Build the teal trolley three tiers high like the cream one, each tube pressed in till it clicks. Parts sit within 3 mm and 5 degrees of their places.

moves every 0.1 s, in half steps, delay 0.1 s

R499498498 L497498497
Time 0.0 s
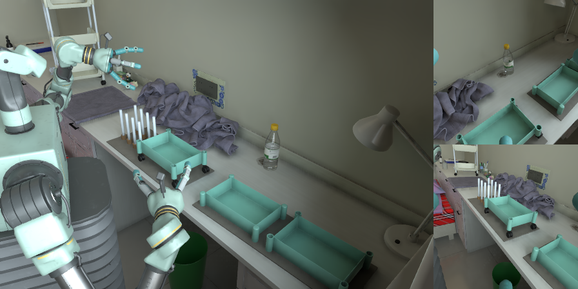C531 R465651453485507599591541511142t500418647i571541647m429541647e441704369 L428608567595529513524462411142t500582647i571459647m429459647e341646589

R498492499 L497492497
R498480499e502482501 L499478496e500480500
R497460497e502464501 L499458498e498460501
R499440496e504446501 L499438498e498440501
R499430496e506436500 L498430499e498432501
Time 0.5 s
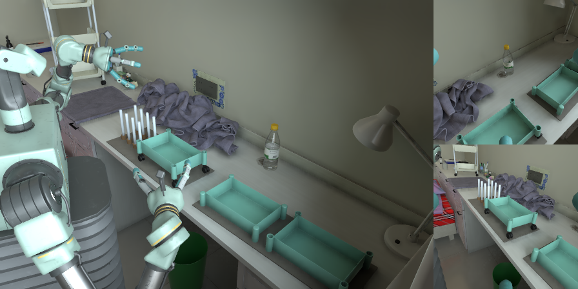C531 R465648454485507599591541511142t500418647i571541647m429541647e442699370 L428604567595529513524462411142t500582647i571459647m429459647e341641589

R499430496e506434500 L497430497e498432501
R498434499e502438499 L497434497e500436500
R498446499e491444498 L499446496e504450499
R498464499e487458500 L499464496e506470498
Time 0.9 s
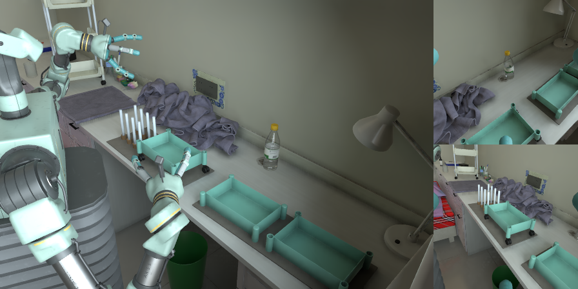C531 R465639453485507599591541511142t500418647i571541647m429541647e443692370 L428595567595529513524462411142t500582647i571459647m429459647e341632589

Le504490499
hold
hold
hold
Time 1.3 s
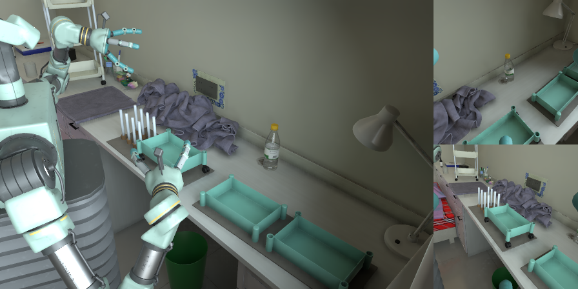C531 R465635454485507599591541511142t500418647i571541647m429541647e441687369 L428591567595529513524462411142t500582647i571459647m429459647e341629589

hold
hold
R517502501494508500500t500507500i494497500m506497500 L504506501501500504500t500493500i494503500m506503500
R539508505488516501500t500512500i490494500m510494500 L514516506502500508500t500488500i489506500m511506500
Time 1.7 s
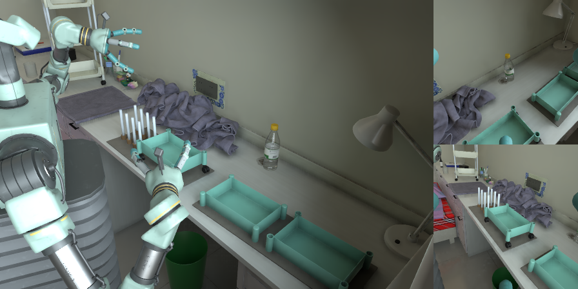C531 R465634454485507599591541511142t500418647i571541647m429541647e441687369 L428591567595529513524462411142t500582647i571459647m429459647e341629589

R564514512480524502500t500511500i490494500m510494500 L529532512505500511500t500488500i490506500m510506500
R582518517476532503500t500509499i491495499m509495499 L539544518506500515500t500491500i491506500m509506500
R590520523472536504500t500506500i491495500m509495500e552466501 L546554520507500517500t500494500i491506500m509506500
R593520525472538504500t500505500i491495500m510495500e556464506 L550558521508500519500t500495500i490506500m510506500
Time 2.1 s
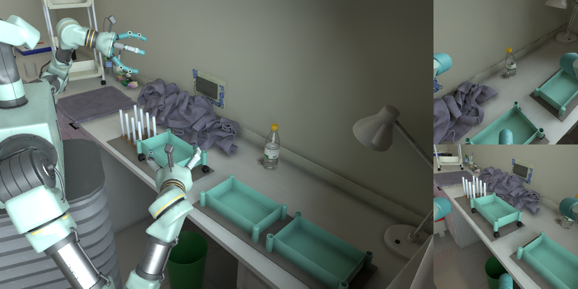C531 R475637456497517598591542496119t500432647i558534647m442534647e446684368 L432596569593535513526465410119t500568647i559466647m441466647e341628589

R585516527470540505500t500506500i490494500m510494500e560460513 L551562518508500519500t500495500i490505500m510505500
R580514531470540503500t500507500i490494500m510494500e565456516 L551564516508500521500t500494500i490505500m510505500
R570512533470540503500t500508500i490494500m510494500e568452524 L550566512508500521500t500493500i490505500m510505500
R565510535470538503500t500508500i490494500m510494500e569450530 L549564510508500519500t500492500i490506500m510506500
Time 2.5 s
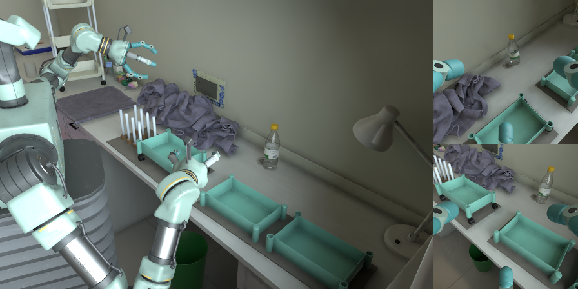C531 R489641461516533593586541470096t500440647i547527647m453527647e455678369 L441607573589544515529472409097t500561647i547473647m453473647e340625589

R553508532474534504500t500508500i490494500m510494500 L543558510507500517500t500491500i490506500m510506500e461356495
R544506529476530503500t500508500i496498500m504497500 L534552509505500515500t500491500i490506500m510506500e460326485
R534504523480528502500t500508500i496498500m504498500 L526548505504500513500t500491500i489506500m511506500e473322479
R523504522478528502500t500510500e553446524 L527552500504500513500t500491500i489506500m511506500
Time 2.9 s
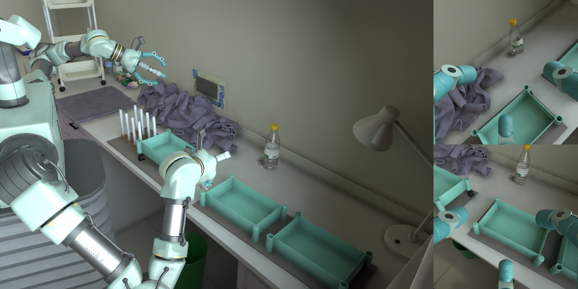C531 R498643466531546583578537450076t500449647i538522647m462522647e465670374 L448616575584552517532478408073t500551647i536479647m464479647e335608589

R518506524476532503500t500506499i489494498m511494498e564422512 L534558496505500515500t500488500i490506500m510506500
R512506526473532502500t500501500i499499500m501499500e577382492 L538562495505502517500t500488500i495503500m505503500
R507506523475532501500t500504499i495497499m505497499e581346478 L538562493505502517500t500487500i497502500m503502500
R505506517477530501500t500503501i504502501m496502501e578318475 L533558492506502515500t500497499i498502499m502502499
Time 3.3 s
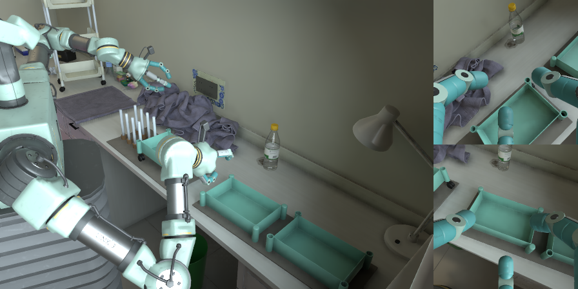C531 R501645471545558568567529431064t500456646i533519646m468519646e477654376 L454627575578559518534484407047t500535647i526485647m475485647e341585587

R503510512478530502500t500503500e569302488 L528556490506500515500t500490497i486508494m514508494
R503512510476530505500e558304514 L528558488506500515500t500496500i499501500m501500500
R506514507475534505500m498501500e547318545 L528562490507500517500t500490498i491505497m509505497
R510516505473536506500e535344569 L532570488506500519500t500483494i483510491m517510491
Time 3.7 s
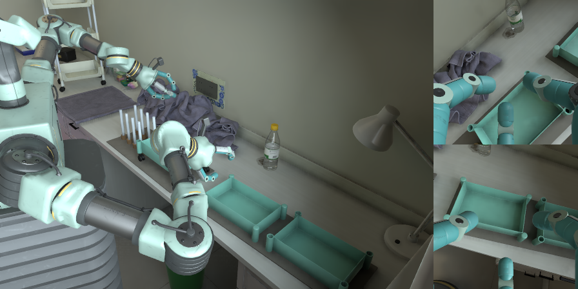C531 R502647473554566552554520419065t500459646i535520647m465520647e487624376 L458637574573565521535490407032t500528646i519489645m481489645e352578586

R512518507470538505500e526376588 L533572490506500519500t500500501i505497502m495497502
R512518507470538505500e518396595 L532574488506500521500
R512514505472536504500e509412595 L528564490507500517500
R509512503474532504500e504422584 L522554489506502515500i507496502m493496502
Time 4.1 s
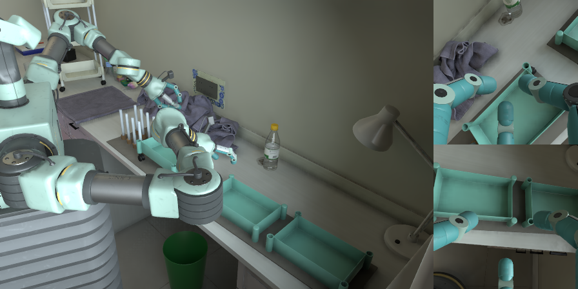C531 R505651474560574530536508407066t500459646i535520647m465520647e491605389 L464649573566572523536497407035t500527646i522488646m478487646e367575585

R506506500482522501500e498444565 L514536490505502509500
L506518492
R499498496496506499500
hold
